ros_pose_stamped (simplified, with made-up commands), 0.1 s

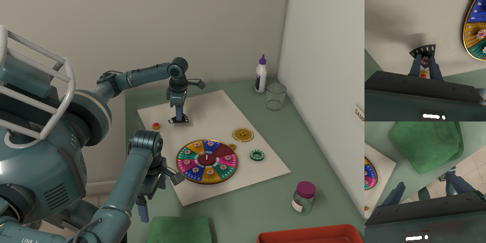R 349 45 153, 0 0 -100, 0 -100 0, 110. L 246 535 65, 0 -1 -100, 18 -98 1, 21. Base. Camera 672 -567 963, -28 73 -62, 94 33 -3
right_pose: {position: {x: 0.3492, y: 0.0452, z: 0.1526}, orientation: {x: 1.000, y: 0.000, z: 0.000, w: 0.000}}
right_gripper: {position: 0.1100}
left_pose: {position: {x: 0.2459, y: 0.5353, z: 0.0649}, orientation: {x: 0.996, y: 0.091, z: -0.002, w: 0.004}}
left_gripper: {position: 0.0210}
base: {forward: 0.0000, left: 0.0000, turn_left: 0.000}

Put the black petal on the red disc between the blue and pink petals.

left_pose: {position: {x: 0.2923, y: 0.5122, z: 0.0679}, orientation: {x: 0.993, y: 0.121, z: -0.002, w: 0.004}}
left_gripper: {position: 0.0183}
base: {forward: -0.0001, left: 0.0000, turn_left: 0.000}
